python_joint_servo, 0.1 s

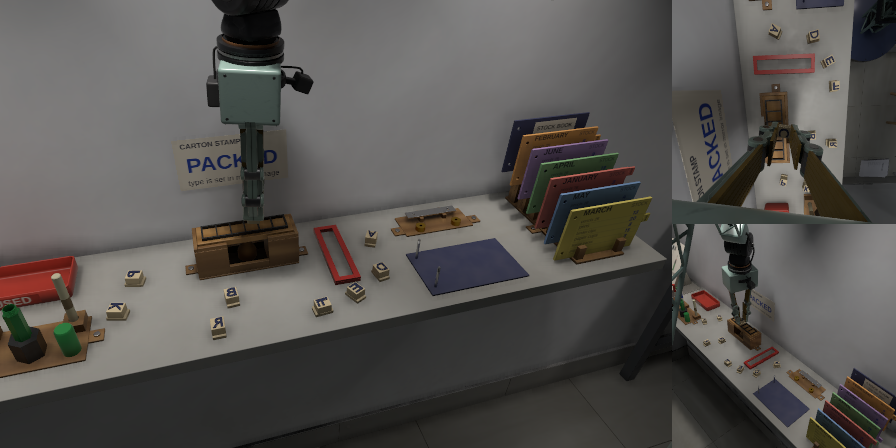R joints 53 37 104 3 35 -45, 510 -612 142, 6 -3 -100, 18 98 -2, 23. Torso joints 162. Camera 579 67 578, -24 -78 -58, -96 28 2
arm.servo_j([0.918, 0.652, 1.817, 0.049, 0.615, -0.779])
arm.gripper.move(0.023)
torso.move(0.162)

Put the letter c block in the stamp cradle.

arm.servo_j([0.931, 0.663, 1.792, 0.056, 0.606, -0.961])
arm.gripper.move(0.000)
